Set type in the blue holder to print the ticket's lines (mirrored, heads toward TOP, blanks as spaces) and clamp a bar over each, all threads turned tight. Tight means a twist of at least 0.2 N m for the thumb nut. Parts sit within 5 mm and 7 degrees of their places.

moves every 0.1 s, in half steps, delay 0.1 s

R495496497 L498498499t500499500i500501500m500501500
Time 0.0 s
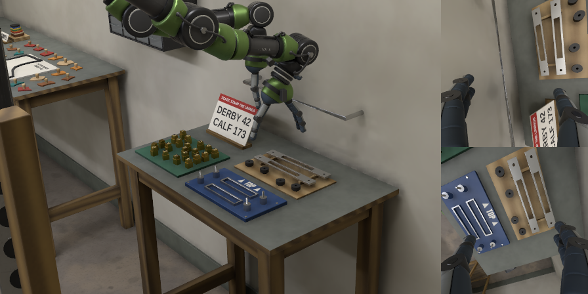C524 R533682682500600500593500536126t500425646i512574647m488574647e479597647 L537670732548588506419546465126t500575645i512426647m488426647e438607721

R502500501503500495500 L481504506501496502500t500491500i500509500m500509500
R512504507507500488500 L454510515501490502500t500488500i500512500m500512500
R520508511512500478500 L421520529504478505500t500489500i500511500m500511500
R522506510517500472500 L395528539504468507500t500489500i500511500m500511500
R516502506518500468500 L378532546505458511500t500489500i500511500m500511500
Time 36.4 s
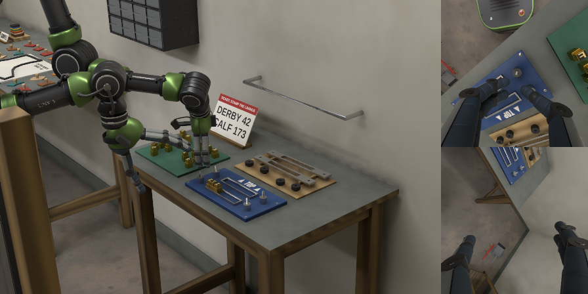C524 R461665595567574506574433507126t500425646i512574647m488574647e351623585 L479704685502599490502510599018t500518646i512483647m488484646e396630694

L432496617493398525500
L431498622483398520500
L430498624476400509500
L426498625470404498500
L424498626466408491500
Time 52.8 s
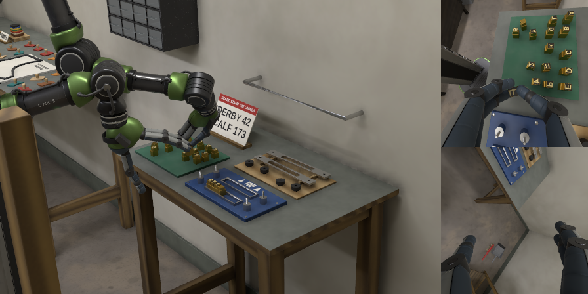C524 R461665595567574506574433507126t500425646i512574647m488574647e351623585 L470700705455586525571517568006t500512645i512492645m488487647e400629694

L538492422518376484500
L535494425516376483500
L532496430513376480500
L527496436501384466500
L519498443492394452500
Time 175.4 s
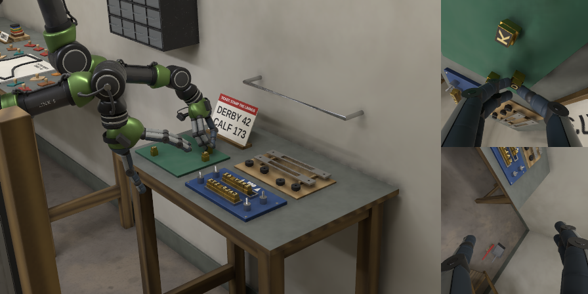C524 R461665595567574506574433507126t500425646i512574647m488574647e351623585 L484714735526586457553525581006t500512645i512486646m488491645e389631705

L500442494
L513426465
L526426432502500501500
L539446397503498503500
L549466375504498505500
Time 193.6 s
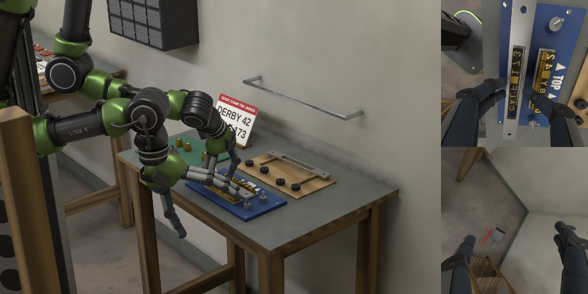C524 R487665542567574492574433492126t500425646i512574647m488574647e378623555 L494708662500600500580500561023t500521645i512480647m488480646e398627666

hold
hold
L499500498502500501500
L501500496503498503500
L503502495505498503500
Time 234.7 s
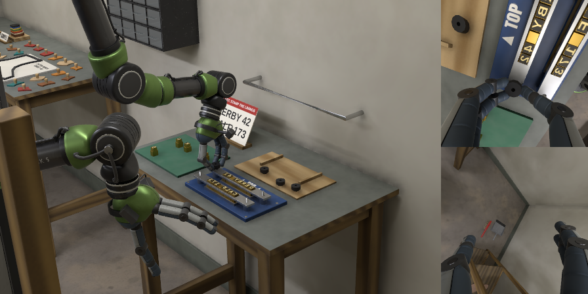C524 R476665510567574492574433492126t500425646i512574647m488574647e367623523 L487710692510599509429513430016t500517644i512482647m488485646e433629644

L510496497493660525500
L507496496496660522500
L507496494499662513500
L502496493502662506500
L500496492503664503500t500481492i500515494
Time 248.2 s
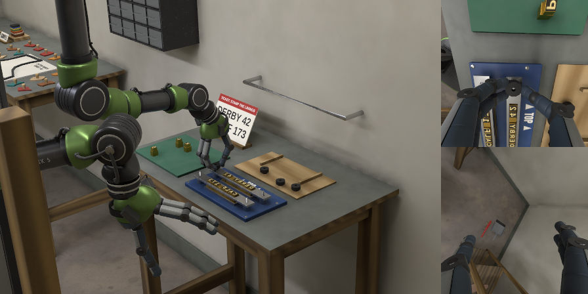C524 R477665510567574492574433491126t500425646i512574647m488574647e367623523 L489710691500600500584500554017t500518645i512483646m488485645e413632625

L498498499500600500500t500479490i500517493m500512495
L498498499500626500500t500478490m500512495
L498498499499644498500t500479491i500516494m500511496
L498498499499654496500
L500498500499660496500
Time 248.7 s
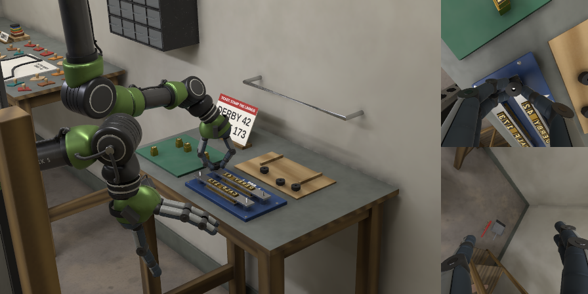C524 R477665510567574492574433491126t500425646i512574647m488574647e367623523 L489711691498600500599502484016t500518644i512483646m488486645e419631632

L500498500497664497500
L500498500497664497500
L501498502496664499500
L502498499500662500500t500481492
L502498499508662498500
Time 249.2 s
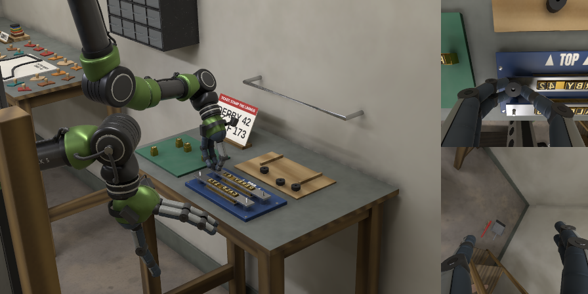C524 R476665510567574492574433491126t500425646i512574647m488574647e367623523 L488711691500600501542501409016t500517644i512483646m488485645e428630643

L501498498515660494500
L501498498519660493500
L501498498517660495500
L504498499509662504500
L504498499502662514500t500483493i500515494
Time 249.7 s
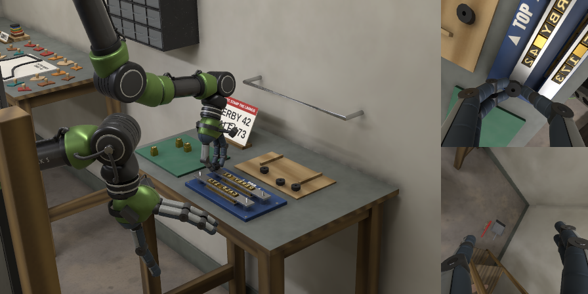C524 R476665510567574492574433491126t500425646i512574647m488574647e367623523 L488711691508599508441511420016t500517644i512483646m488485646e434629644

L506498500494660523500
L508498498495660524500
L508498498497660518500
L505498496499662511500
L503498495500664506500t500480492i500512495m500510496
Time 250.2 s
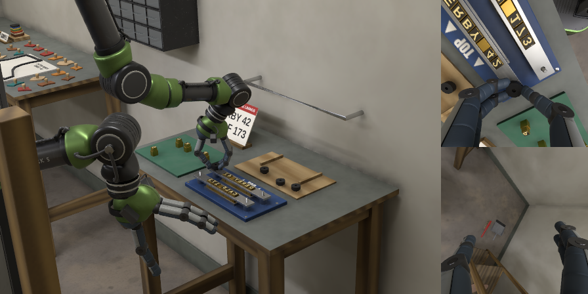C524 R476665510567574492574433492126t500425646i512574647m488574647e367623523 L488711692502600501401502514016t500518645i512485645m488486645e437628642

L501498496501664504500
L501498496502666501500
L500498494502664499500
L500498494502662499500
L500498494504654499500t500487495i500507497m500506497
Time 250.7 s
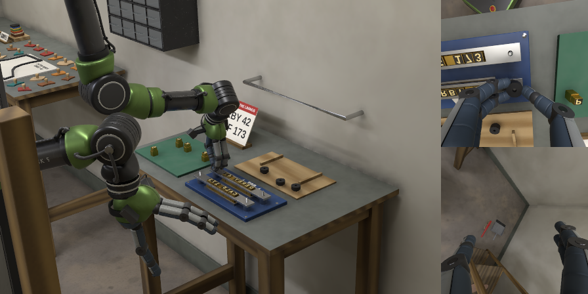C524 R476665510567574492574433491126t500425646i512574647m488574647e367623523 L489711692500600499467501594016t500519645i512485645m488487645e424631633

L499498496504638499500t500498500i500501500m500501500
L499498496503624497500t500501500i500499500m500499500
L499498498503602497500t500502500i500497500m500497500
L500498500503568497500t500502499i500496500m500496500
Lt500503499i500494500m500493500
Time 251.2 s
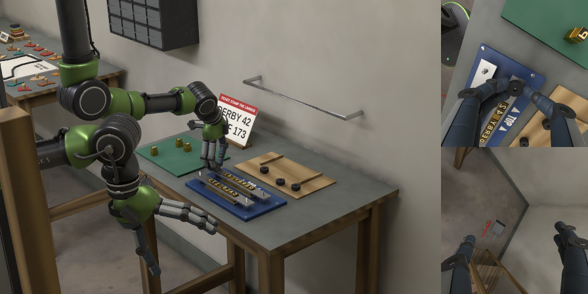C524 R476665510567574492574433491126t500425646i512574647m488574647e367623523 L489711691499600499560501580021t500523645i512483645m488485645e413632626

L501498502501516498500t500504500i500494501m500493501
Lt500502501m500494502
Li500497501
Lm500497501
hold
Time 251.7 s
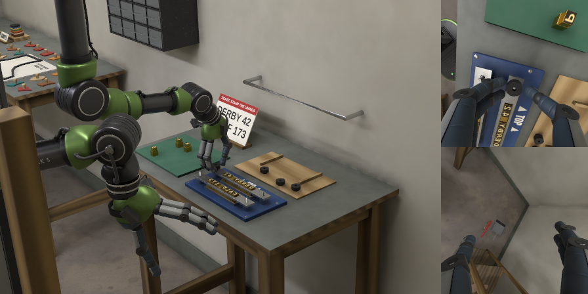C524 R476665510567574492574433491126t500425646i512574647m488574647e367623523 L489711691500600500568500573031t500526645i512477646m488477647e413632625

L498498499500488500500i500499500
L498496499500456500500
L498494499500426500500
L500494500500396500500
L501496502502374499500
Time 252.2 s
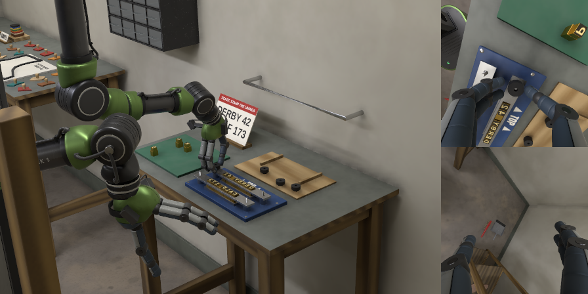C524 R476665510567574492574433491126t500425646i512574647m488574647e367623523 L488710691500600499549501587032t500525646i512476647m488476647e413632626

L501496504502356499500
L501498504504346499500
L501496504504342501500
L501496502502340501500
L500496500501340502500
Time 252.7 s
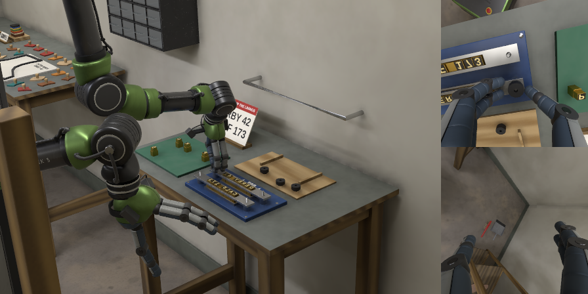C524 R476665510567574492574433491126t500425646i512574647m488574647e367623523 L489710691501600500455501589033t500525646i512476647m488476647e423631632

L498498501501340502500
L498498499499342498500
L495498497500344492500
L493496498501344483500
L493496496504344476500
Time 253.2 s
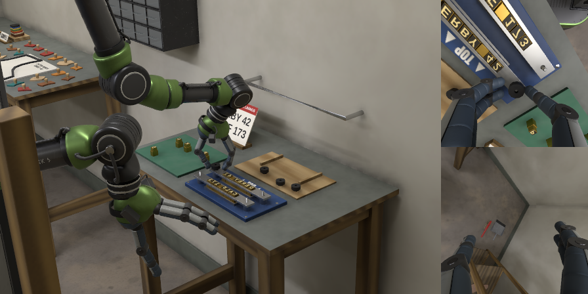C524 R477665510567574492574433491126t500425646i512574647m488574647e367623523 L489710691505600503400505493033t500525646i512476647m488476647e437628643

L495496497503344480500
L495498497495344489500
L498498499485344500500
L501498502476344511500
L501498502474344512500
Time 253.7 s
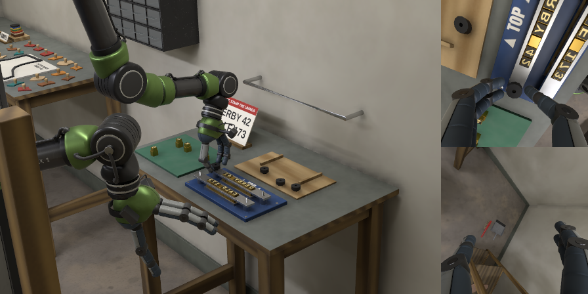C524 R476665510567574492574433491126t500425646i512574647m488574647e367623523 L489710691507599508448511415033t500525646i512476647m488476647e434629644

L500498500481344506500
L499498498490342501500
L497496497496342499500
L496496495498340499500
L496496495498340499500
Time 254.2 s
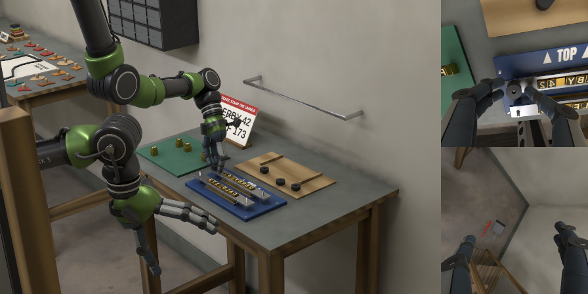C524 R477665510567574492574433491126t500425646i512574647m488574647e367623523 L489710692499600501549501413033t500525646i512476647m488476647e429629644

L497498497499340498500
L499498498499340498500t500499500i500501500m500501500
L499498498501350498500t500495500i500505500m500506500
L499498498503364497500
L499498498503378497500t500495500i500505500m500506500
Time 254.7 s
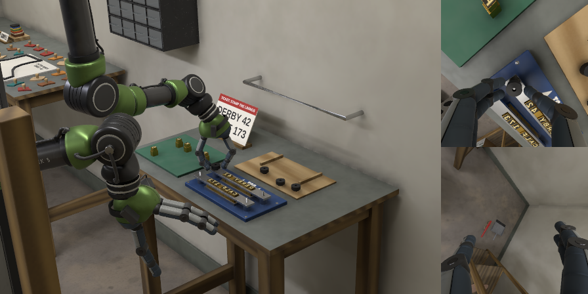C524 R476665510567574492574433491126t500425646i512574647m488574647e367623523 L488710691498600499600502501028t500523646i512478647m488478647e418632630

L502498499503410497500i500505500m500505500
Lt500497499i500501500m500502499
L502498499501476498500t500491497i500505498m500506498
Lt500487495i500508497m500508497
Lt500492497i500506498m500504498
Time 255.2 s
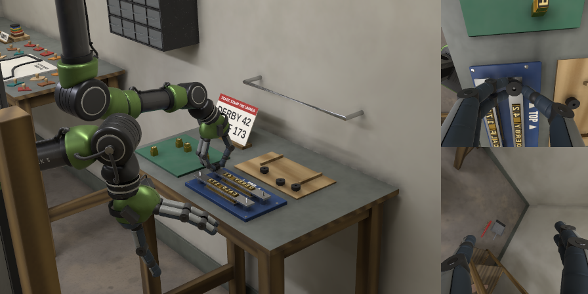C524 R476665510567574492574433491126t500425646i512574647m488574647e367623523 L489710691500600500588500548017t500518645i512482646m488485646e413632625

Lt500492497i500507497m500504498
Lt500490496i500509497m500506498
Lt500489495i500510496m500507497
Lt500488495i500511496m500508497
L498498499500512500500t500486495i500513496m500510497
L498498499500544500500
L498498499500578500500
L498498499500612500500i500512496m500508497
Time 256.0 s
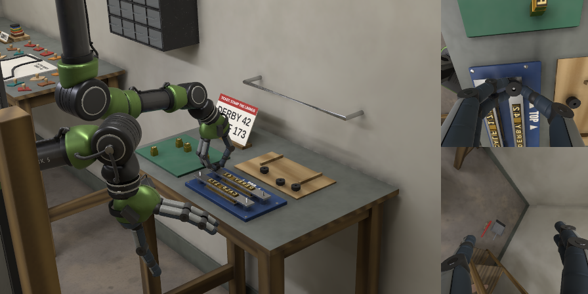C524 R477665510567574492574433491126t500425646i512574647m488574647e367623523 L489711691500600500591500542016t500518645i512483646m488487645e414632626

L499498498499636498500t500484494m500509497
L500498500499652496500t500483493i500513495m500509496
L500498500499660496500t500482493i500514495m500510496
L500498500497662497500t500484493
L502498499498662499500t500485494i500513495
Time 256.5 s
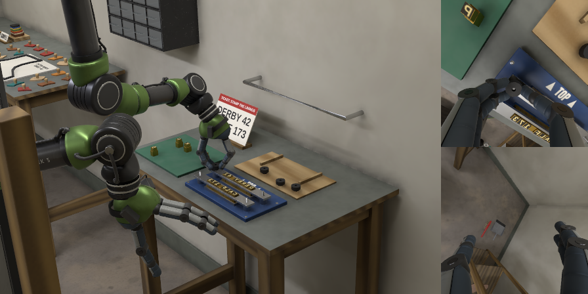C524 R476665510567574492574433491126t500425646i512574647m488574647e367623523 L488711691499600501591501458015t500517644i512483646m488487645e421631634

L502498499498662499500
L502496499498662501500t500484494i500514495
L502496499506662498500t500479490i500518492m500515493
L501498498515658494500t500478490m500516493
L501498496521652492500i500519492
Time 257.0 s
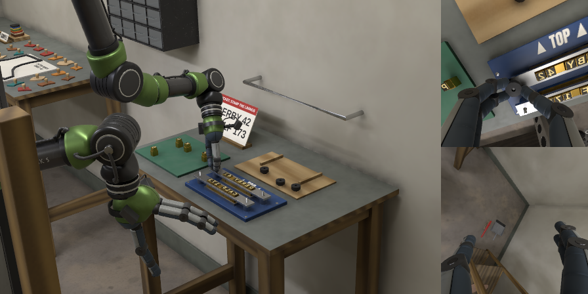C524 R476665510567574492574433492126t500425646i512574647m488574647e367623523 L488711691501600502504502400015t500517644i512483646m488486645e432628646

L501496496521644492500
L501496498516626497500
L503496497511606503500
L503496497506586507500
L505496496503570510500
